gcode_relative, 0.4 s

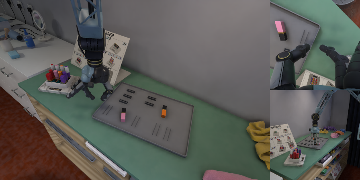R 608 -65 96, -4 1 -100, -41 91 3, 27, tips 0 -27 176, 30 123 158, 0 24 178, -30 125 157. Camera 224 -422 581, 70 30 -65, 45 -89 8

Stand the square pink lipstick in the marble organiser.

G91 G1 X-3.1 Y-89.6 Z-20.8 A0.4 B-1.8 C1.0 S27.4
